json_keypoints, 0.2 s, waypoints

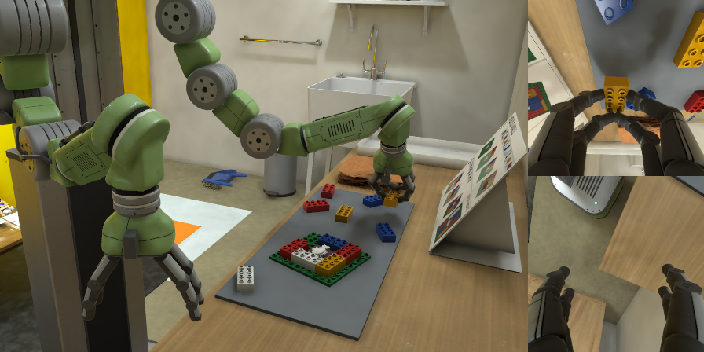R 431 -281 927, 0 0 -100, 82 57 0, 126, tips 18 -74 147, 18 74 147, -18 74 147, -18 -74 147. L 534 474 877, -5 45 -89, -99 -12 -1, 26, tips 18 20 146, 18 -22 146, -18 -7 145, -18 3 144. Base. Camera 880 -659 1333, -52 78 -35, 83 56 2
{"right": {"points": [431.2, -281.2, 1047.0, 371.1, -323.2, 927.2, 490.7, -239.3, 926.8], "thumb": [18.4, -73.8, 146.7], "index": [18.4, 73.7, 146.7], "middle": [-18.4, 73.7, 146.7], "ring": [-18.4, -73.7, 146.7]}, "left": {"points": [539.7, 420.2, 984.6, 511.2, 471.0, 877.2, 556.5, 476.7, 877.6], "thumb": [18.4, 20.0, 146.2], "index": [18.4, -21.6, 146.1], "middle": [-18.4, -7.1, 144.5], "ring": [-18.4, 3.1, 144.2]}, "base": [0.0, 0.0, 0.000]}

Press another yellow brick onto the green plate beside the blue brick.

{"right": {"points": [430.9, -281.8, 1047.0, 370.9, -323.7, 927.1, 490.5, -239.8, 926.9]}, "left": {"points": [519.4, 368.5, 988.3, 500.1, 420.7, 880.9, 530.9, 422.9, 880.9], "thumb": [18.4, -0.5, 137.2], "index": [18.4, 7.9, 132.6], "middle": [-18.4, 16.4, 130.5], "ring": [-18.4, -19.4, 129.7]}}
